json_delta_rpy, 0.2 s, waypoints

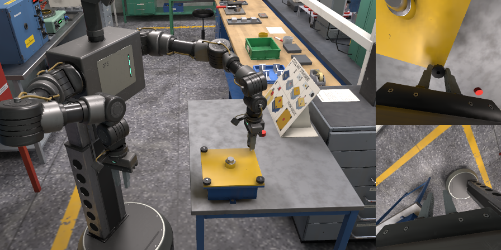R 379 -337 1072, 0 0 -100, -99 -16 0, 23. L 651 183 978, 0 0 -100, -56 83 0, 30. Base. Camera 969 -945 1814, -41 74 -54, 88 47 -3

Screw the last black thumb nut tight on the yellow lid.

{"right": {"position": {"x": -0.1, "y": 0.1, "z": 0.1}}, "left": {"position": {"x": 0.2, "y": -0.1, "z": -7.2}, "rotation": {"roll": 0.0, "pitch": 0.0, "yaw": -1.0}, "grip": 0.18}}
